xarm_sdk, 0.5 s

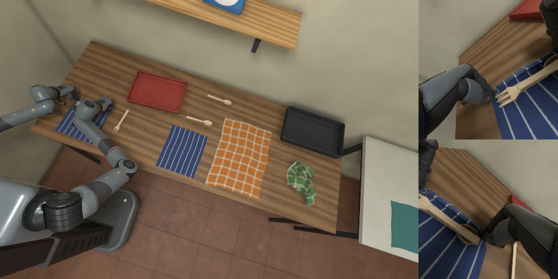R 602 -4 18, 1 0 -100, 100 -6 1, 0, tips 16 41 123, 24 49 124, 6 47 124, -13 41 58. L 615 188 18, 0 -1 -100, -100 6 0, 0, tips 16 -43 124, 24 -50 125, 6 -48 125, -13 -42 57. Base. Camera 168 -585 1146, 35 -2 -94, 24 -96 11
right.set_servo_cartesian([601.9, -4.1, 18.0, 179.7, -0.2, 86.4])
right.set_gripper_position(0)
right.move_thumb(16.5, 40.6, 123.4)
right.move_index(23.6, 48.8, 124.4)
right.move_middle(5.6, 47.5, 124.4)
right.move_ring(-13.4, 40.9, 57.6)
left.set_servo_cartesian([615.1, 187.8, 18.4, -179.9, -0.6, -93.6])
left.set_gripper_position(0)
left.move_thumb(15.7, -42.8, 124.1)
left.move_index(23.8, -50.3, 124.9)
left.move_middle(5.6, -47.8, 124.9)
left.move_ring(-13.4, -41.7, 57.0)
base.move(0.0, 0.0, 0.0)

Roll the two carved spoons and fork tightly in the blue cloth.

right.set_servo_cartesian([599.4, -4.6, 35.5, 179.6, -0.2, 86.4])
right.move_thumb(19.7, 60.1, 115.5)
right.move_index(22.7, 38.2, 119.8)
right.move_middle(5.6, 38.8, 119.1)
right.move_ring(-13.4, 41.9, 56.7)
left.set_servo_cartesian([611.8, 187.8, 36.2, -179.9, -0.6, -93.6])
left.move_thumb(19.2, -64.0, 115.8)
left.move_index(22.8, -39.2, 120.7)
left.move_middle(5.6, -38.0, 119.4)
left.move_ring(-13.5, -42.8, 56.5)
base.move(0.1, 0.0, 0.0)
